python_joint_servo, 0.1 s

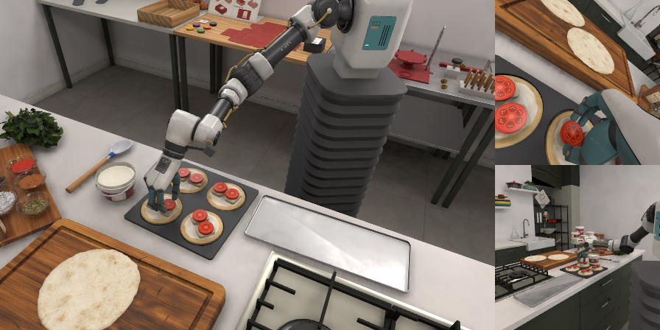R joints 20 50 61 34 -55 20, 454 -683 47, 0 0 -100, 79 -62 0, 36, tips 15 20 124, 24 71 126, 6 71 125, -10 40 61, -21 40 55. Torso joints 449. Base. Camera 1139 -579 758, -76 12 -64, 11 99 6
arm.servo_j([0.352, 0.876, 1.057, 0.601, -0.954, 0.347])
arm.gripper.move(0.036)
arm.move_thumb(0.015, 0.020, 0.124)
arm.move_index(0.024, 0.071, 0.126)
arm.move_middle(0.006, 0.071, 0.125)
arm.move_ring(-0.010, 0.040, 0.061)
arm.move_little(-0.021, 0.040, 0.055)
torso.move(0.449)
base.move(0.000, 0.000, 0.000)

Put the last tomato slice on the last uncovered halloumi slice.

arm.servo_j([0.365, 0.858, 1.023, 0.585, -0.933, 0.330])
arm.gripper.move(0.021)
arm.move_thumb(0.016, 0.025, 0.124)
arm.move_index(0.024, 0.068, 0.125)
arm.move_middle(0.006, 0.069, 0.124)
arm.move_ring(-0.010, 0.040, 0.062)
arm.move_little(-0.021, 0.040, 0.056)
